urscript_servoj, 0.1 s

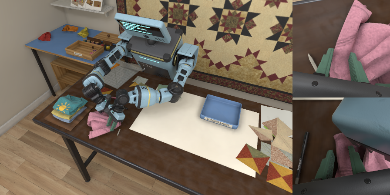R joints 113 4 -62 43 -84 93 -72, 632 11 25, -19 51 -84, 93 36 1, 30. L joints 115 14 -74 63 -114 73 26, 722 55 23, 45 -20 -87, -38 -92 2, 33. Torso joints 349. Base. Camera 1218 603 900, -63 -38 -68, -51 86 -1
servoj([1.9750, 0.0636, -1.0820, 0.7548, -1.4663, 1.6150, -1.2634]) # right
rq_move(185) # right
servoj([2.0101, 0.2361, -1.2869, 1.1066, -1.9906, 1.2815, 0.4580]) # left
rq_move(179) # left
set_torso([0.349])
set_base([0.000, 0.000, 0.0000])

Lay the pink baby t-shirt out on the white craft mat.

servoj([1.9694, 0.0575, -1.0846, 0.7472, -1.4666, 1.6138, -1.2713]) # right
servoj([2.0101, 0.2349, -1.2868, 1.1049, -1.9897, 1.2834, 0.4598]) # left
rq_move(178) # left
